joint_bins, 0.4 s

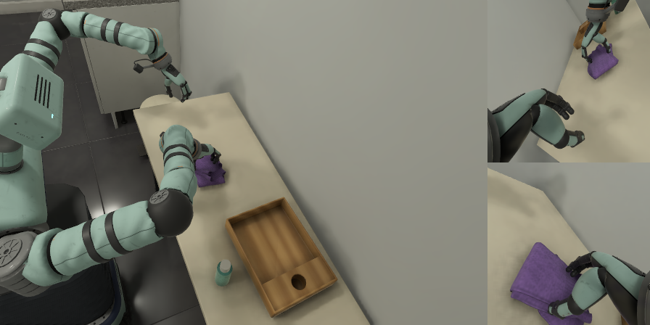R joints 131 42 -102 100 -129 68 -113, 601 16 850, 3 0 -100, 98 20 3, 58, tips 12 4 104, 18 75 105, 4 75 105. L joints 118 92 -89 104 128 -61 9, 588 269 922, 1 -1 -100, -75 66 -1, 32, tips 12 -17 104, 18 -61 105, 3 -62 105. Torso joints 94. Base. Camera 352 -586 1690, 35 52 -78, 91 -40 14

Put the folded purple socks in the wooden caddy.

124 123 126 125 123 127 133 184 128 128 128 128 128 128 128 128 128 128 128 128 127 128 128 127 101 128 128 128 128 128 128 128 128 128 128 128 128 128
